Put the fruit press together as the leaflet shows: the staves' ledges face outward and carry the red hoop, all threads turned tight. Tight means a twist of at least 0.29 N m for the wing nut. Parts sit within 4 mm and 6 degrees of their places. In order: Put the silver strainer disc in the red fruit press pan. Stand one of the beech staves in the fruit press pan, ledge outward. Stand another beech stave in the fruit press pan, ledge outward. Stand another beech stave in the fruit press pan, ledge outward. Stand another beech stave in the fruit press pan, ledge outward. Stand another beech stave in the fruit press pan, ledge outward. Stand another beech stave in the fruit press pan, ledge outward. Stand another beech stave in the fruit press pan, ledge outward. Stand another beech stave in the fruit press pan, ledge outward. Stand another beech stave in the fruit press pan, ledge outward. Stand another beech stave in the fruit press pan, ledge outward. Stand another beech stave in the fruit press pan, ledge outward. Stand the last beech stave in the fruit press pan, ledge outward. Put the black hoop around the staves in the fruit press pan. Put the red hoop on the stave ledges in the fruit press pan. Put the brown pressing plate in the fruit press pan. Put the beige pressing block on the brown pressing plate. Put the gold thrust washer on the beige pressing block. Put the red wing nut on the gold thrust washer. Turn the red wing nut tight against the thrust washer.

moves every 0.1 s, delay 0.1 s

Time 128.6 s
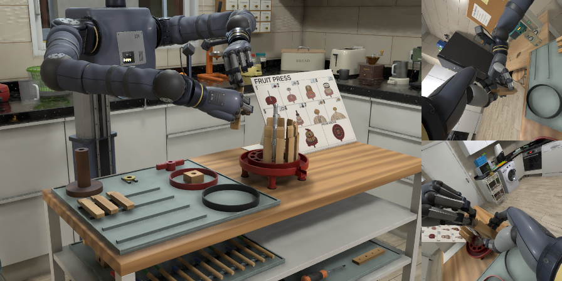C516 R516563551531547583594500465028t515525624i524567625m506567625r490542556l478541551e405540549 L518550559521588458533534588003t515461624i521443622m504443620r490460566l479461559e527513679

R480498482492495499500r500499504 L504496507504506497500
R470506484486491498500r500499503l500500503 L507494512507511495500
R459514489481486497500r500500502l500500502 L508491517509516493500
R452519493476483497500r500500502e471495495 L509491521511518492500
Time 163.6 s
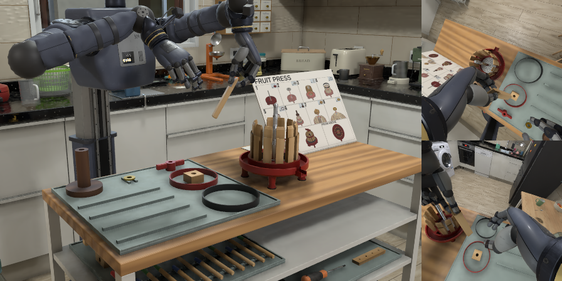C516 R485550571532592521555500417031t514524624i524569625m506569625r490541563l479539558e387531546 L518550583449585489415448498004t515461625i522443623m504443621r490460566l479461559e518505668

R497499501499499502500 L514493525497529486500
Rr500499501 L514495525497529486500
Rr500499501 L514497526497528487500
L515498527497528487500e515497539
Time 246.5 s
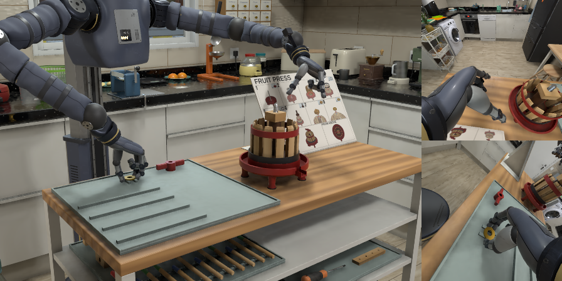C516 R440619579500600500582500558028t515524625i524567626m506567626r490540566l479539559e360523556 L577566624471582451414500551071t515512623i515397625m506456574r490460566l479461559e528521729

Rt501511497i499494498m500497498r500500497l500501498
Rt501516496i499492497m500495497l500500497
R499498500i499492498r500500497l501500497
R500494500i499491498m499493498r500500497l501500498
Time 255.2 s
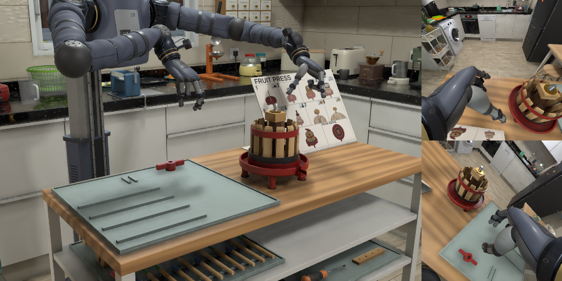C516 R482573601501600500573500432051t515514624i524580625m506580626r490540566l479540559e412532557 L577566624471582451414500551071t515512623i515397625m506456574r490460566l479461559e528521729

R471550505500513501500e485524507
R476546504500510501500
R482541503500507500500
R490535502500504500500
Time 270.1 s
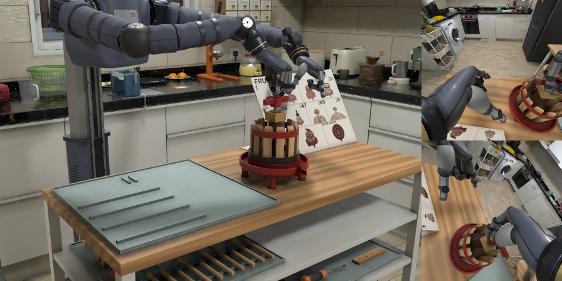C516 R552562598500600500597500475000t516542624i525548625m506545623r490540562l479540556e451522579 L577566625471582451414500551071t515512623i515397625m506456574r490460566l479461559e528521729

R496502460t500511496i497496498m499498499r500500497l500500498
R477500465t499501499i499500500m499502501l500501498e478502474
R466500481m499500501r500501498l500501498e469504468
R461501500t499500499m499501500r499502500l500501500
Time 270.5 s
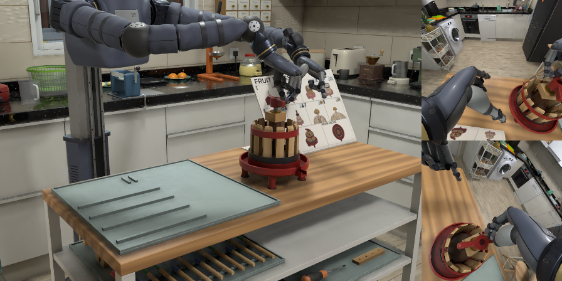C516 R552564584500600500597500475000t516543623i524551625m506548624r490540559l479540553e449522577 L577566625471582451414500551071t515512623i515397625m506456574r490460566l479461559e528521729

R467501520l500500501
R481501535r500501502
R500500540t501508497i499495498m500498499l500499502
R520500537t501515494i498492496m500494497l501500500
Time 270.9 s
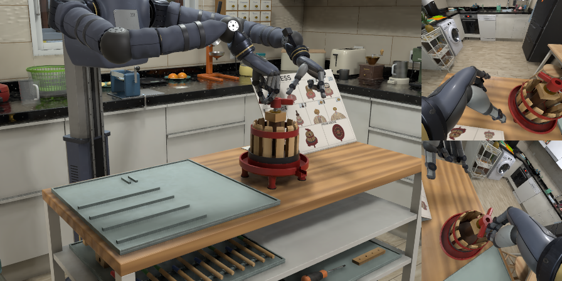C516 R539564589501600500597499475000t516541623i524551625m505549624r490542559l478541553e439525568 L577566624471582451414500551071t515512623i515397625m506456574r490460566l479461559e528521729

R534501524t502518493i498491496m500495497r500501498l500500499
R541504504t501518493m500496498l500501498
R537504484i497492497r499501497l500501498
R524503468m500499500
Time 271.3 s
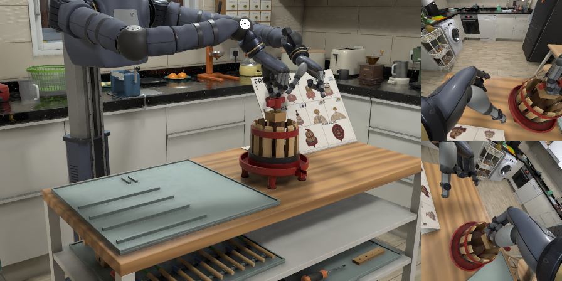C516 R550564598500600500597500475000t516544622i525550625m505543621r490543558l478541553e450524579 L577566625471582451414500551071t515512623i515397625m506456574r490460566l479461559e528521729

R505503461t501512495i497493497m500500501r500501498l500501498e498493495
R484500462t499503499i499496499m500503502r500501498e482499478
R469499474t499498500i500498499m500503502e471506470
R460500493r500499501l501499501e467508469
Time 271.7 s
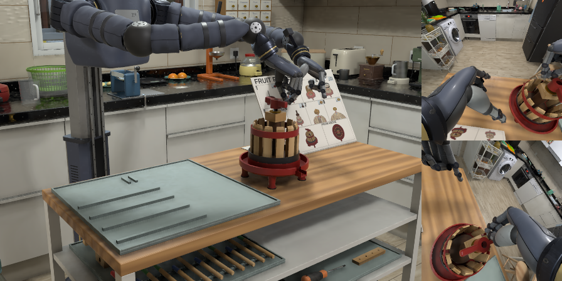C516 R552565583500600500597500475000t517545622i525552626m505545623r490544556l478542550e446523574 L577566625471582451414500551071t515512623i515397625m506456574r490460566l479461559e528521729

R464501513t499504498i498495498m500501500r500498503l501498503
R476501530t500512495i497491497m500498499l501499503
R494500539t500515494i496490496m500497498r500500501l500500501
R514501540r500501499l500501499
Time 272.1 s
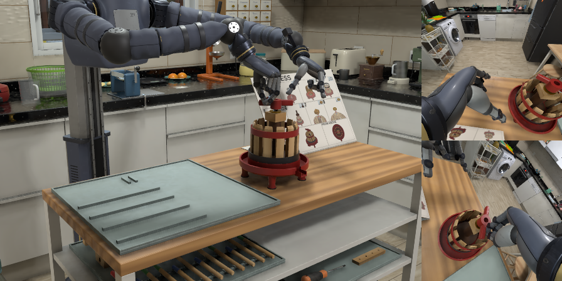C516 R539565587500600500597499475000t517545622i525552626m505545622r490542558l479541553e439525568 L577566624471582451414500551071t515512623i515397625m506456574r490460566l479461559e528521729

R530501530t501514494i497490495m500497498r500501498
R540501511i497490496l500501499
R539502490l500500499
R529503472l500500499
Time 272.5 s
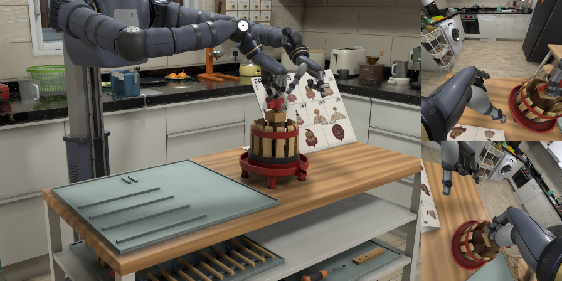C516 R549565599500600500597500475000t516545622i524551625m506543621r490543557l478542552e449524578 L576566625471582451414500551071t515512623i515397625m506456574r490460566l479461559e528521729

R512503462t500511495i498491496m499500500r500501498l500500499
R491501461t499502499i499495498m500503502l500501498e487498483
R473500470t499497500i500498499m500505503l500501500e474503471
R462499487m500503503r500499502l501499502e467506468
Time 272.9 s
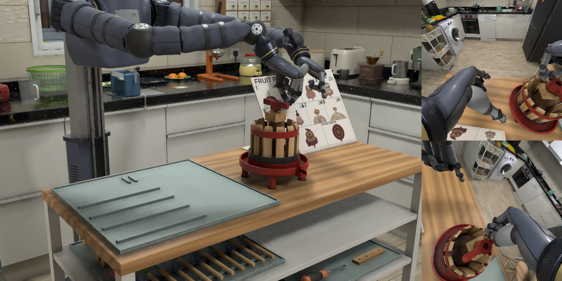C516 R555566586499600500597501475000t516546622i524551626m505545622r490543555l478542550e451523579 L578566625471582451414500551071t515512623i515397625m506456574r490460566l479461559e528521729

R461500506i500498499m500504502r500498504l501498503
R470501525t498497501l501498503
R488501537r500499503l501499502
R508501541t499504498i498494498m500501500l501500502
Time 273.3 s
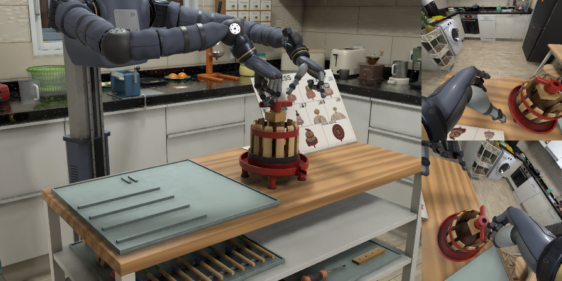C516 R539566586501600500597499475000t517544622i525553626m505546623r490542558l478541553e439526568 L577566624471582451414500551071t515512623i515397625m506456574r490460566l479461559e528521729

R525501534t500512495i497492497m500497498r499500500l500500501
R537501519t500515494i497490496m500498499r500501498l500501499
R540503498l500501498
R534503478t501513495i497491496r500501498
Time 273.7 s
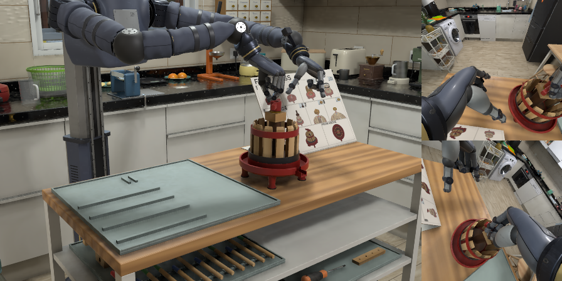C516 R547565599500600500597500475000t516546621i525551625m505543621r490542559l478540554e448526577 L576566625471582451414500551071t515512623i515397625m506456574r490460566l479461559e528521729

R523501473t501514495i496491496r500501498l500501498
R510495484t500506498i497495498m500502502r499501498l500501498
R502487497t499497501i499498500m500505503r500501498e502491499
R499484501t498496501i499498500r499500500l501500500e500490497
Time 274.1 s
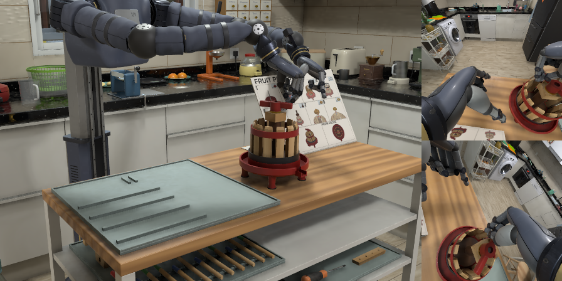C516 R557566591499600500597501475000t516547622i525551625m505544622r490543557l478542551e454523583 L577566624471582451414500551071t515512623i515397625m506456574r490460566l479461559e528521729

R499486501r500499502l501499502
Rm500504502r500499503l501498503
R501499500r500499503
Rt499498500l500499502
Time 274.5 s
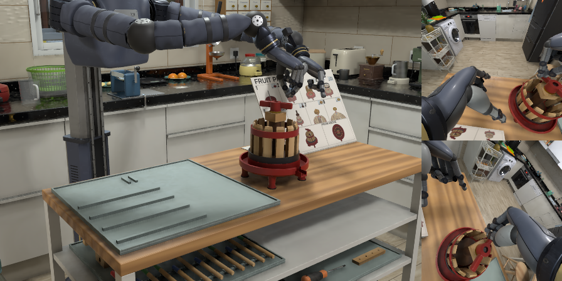C516 R557560591500600500597500475000t516545623i525552626m505545623r490542558l479541552e454520582 L577566625471582451414500551071t515512623i515397625m506456574r490460566l479461559e528521729

hold
R499499500500499500500t499496500i500500499m500506502r500500501
R498499501500497500500t498485502i502513502m499517504r500500502l501500502
R496500500500495500500t498473502i502524501m500527504r500501503l500500502
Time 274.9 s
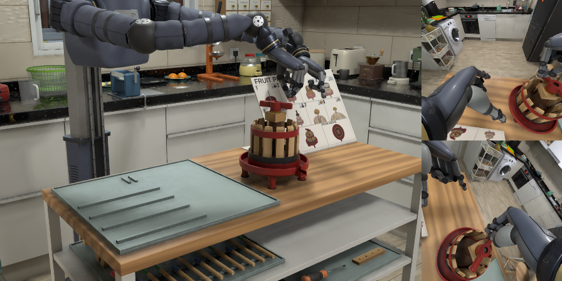C516 R557560591500600500597500476000t516544622i525552626m505546623r490542560l478540554e454520582 L577566624471582451414500551071t515512623i515397625m506456574r490460566l479461559e528521729

R494501500500492500500t499472501i501523500m500527501r500501503
R494500499500490500500i499517498m501520499r500500502l500500502
R493500499500490500500i498509498r500500502
R493500500500491500500t500497500i498504499m501504500l500500502
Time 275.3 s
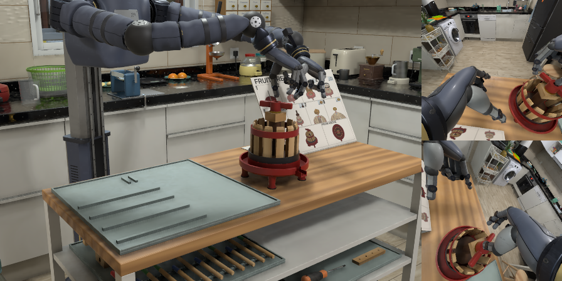C516 R555560591500600500599500487045t515516624i526576626m505576626r490542563l478540557e452521580 L577566624471582451414500551071t515512623i515397625m506456574r490460566l479461559e528521729

R493500500500491500500r500499501
R494500501501490500500t500500501r500499501
R494501500501490500500t500501501l501500501
R493501499500490500500r500499501
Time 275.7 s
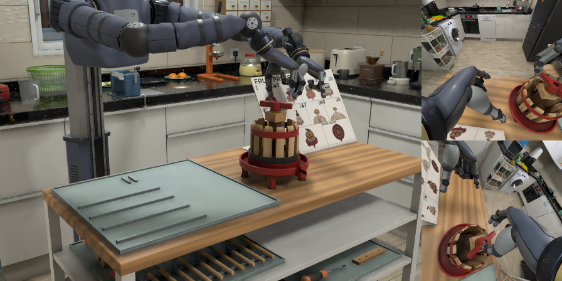C516 R552561592500600500600500501052t515513624i524580625m506580626r490541565l478540558e450522577 L577566625471582451414500551071t515512623i515397625m506456574r490460566l479461559e528521729

R493500500500490500500l501499501
R493500501500491500500r500499501
R493500500500491500500
R494501499500491500500
